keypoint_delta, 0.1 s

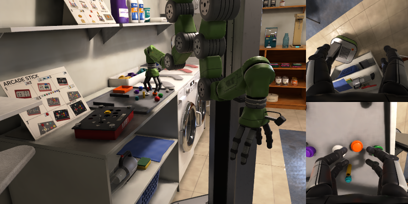R -20 427 1679, 0 100 0, 80 0 -60, 45, tips 18 -31 147, 18 31 146, -18 31 147, -18 -30 146. L 299 401 735, 0 100 0, -79 0 -62, 126, tips 18 74 147, 18 -74 147, -18 -74 147, -18 74 147. Base. Camera 477, -1 29 96, 100 5 0

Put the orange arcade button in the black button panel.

R500518499499500502499501502t500500500i500500500m500500500r500500500 L500500500500500500500500500
